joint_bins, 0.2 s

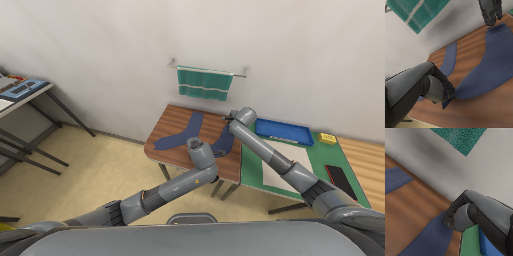R joints 18 40 -34 100 11 -65 60, 618 -243 855, 7 5 -100, 97 -25 6, 0, tips 15 42 123, 24 52 125, 6 51 125, -13 51 121. L joints 14 11 -62 107 -21 -95 75, 437 -31 854, 3 2 -100, -98 -21 -3, 0, tips 13 -40 124, 24 -48 124, 6 -51 126, -13 -48 120. Torso joints 694. Base. Head -2 52. Camera 126 -2 1442, 62 -2 -78, -3 -100 0

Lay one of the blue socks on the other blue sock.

130 127 128 125 128 128 129 0 128 121 128 129 136 130 128 135 129 127 134 129 128 128 128 128 128 128 128 0 128 128 128 128 128 128 128 128 128 128 128 128 128 128 128 128 128 128
